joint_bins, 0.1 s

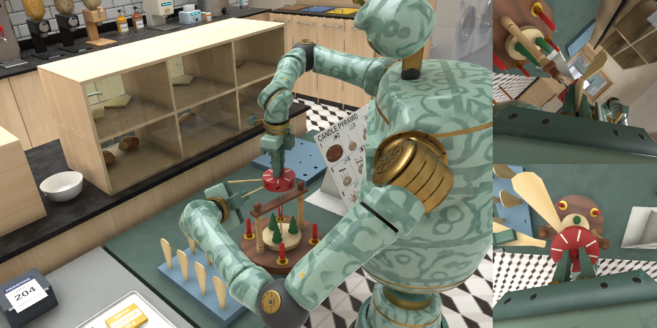R joints 105 32 -99 123 -116 99 -108, 362 -99 267, 0 0 -100, -21 -98 0, 17. L joints 46 29 -48 91 136 -77 73, 438 2 239, -21 -94 -28, 46 -35 82, 2. Torso joints 371. Base. Camera 129 901 853, 27 -84 -48, -96 -27 -7

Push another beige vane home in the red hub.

128 128 128 128 128 128 128 0 126 128 128 132 124 132 129 1 128 128 128 128
